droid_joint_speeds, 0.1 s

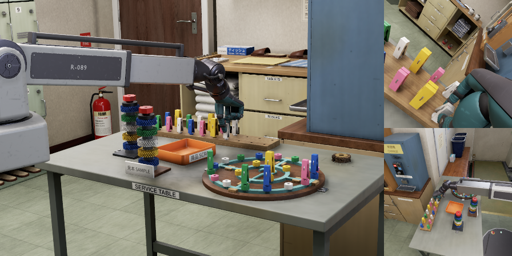R joints -3 81 215 12 -46 -20, 837 83 57, 0 0 -100, 96 29 0, 0, tips 15 38 122, 16 62 122, 6 34 82, -8 30 74, -17 31 66. Torso joints 666. Base. Camera -477 -1365 542, 61 75 -24, 77 -63 -3

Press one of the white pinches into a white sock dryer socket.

[-0.01, 0.07, -0.001, -0.02, -0.07, 0.03, 1.00, -0.010, -0.039, 0.030, -0.010, 0.050, 0.020, -0.009, 0.003, -0.018, 0.001, -0.004, -0.016, 0.000, 0.000, 0.000, 0.000, 0.000, 0.000, 0.00]
